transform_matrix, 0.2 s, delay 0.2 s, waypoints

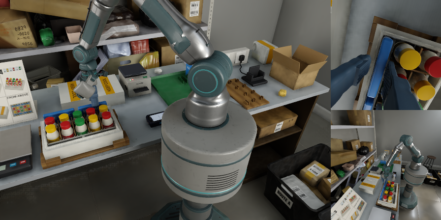R 369 407 133, -1 0 -100, -99 -17 1, 29. Base. Camera -651 340 790, 79 -21 -58, -25 -97 1
matrix: 0.169 -0.986 -0.010 0.369 -0.986 -0.169 -0.004 0.407 0.002 0.011 -1.000 0.133; gripper: 0.029
base: 0.000 0.000 0.000

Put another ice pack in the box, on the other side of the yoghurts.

matrix: 0.167 -0.986 -0.022 0.382 -0.986 -0.167 -0.012 0.359 0.009 0.023 -1.000 0.194
base: 0.001 0.001 0.000
